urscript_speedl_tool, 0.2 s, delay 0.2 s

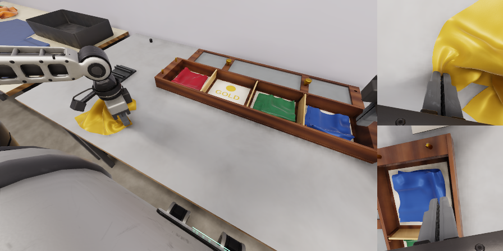R 444 286 243, 26 96 8, -38 17 -91, 2. L -216 390 326, 0 100 0, -54 0 84, 2. Base. Head 28 52. Camera 407, 0 79 62, 100 0 0

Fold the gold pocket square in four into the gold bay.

speedl(in_tool([-0.006, 0.076, -0.022, -0.12, -0.18, -0.27]), a=5) # right
rq_move(231) # right
speedl(in_tool([-0.077, -0.114, -0.002, 0.00, 0.00, 0.00]), a=5) # left
rq_move(254) # left
set_base([0.000, 0.000, 0.00])
set_head([0.00, 0.00])
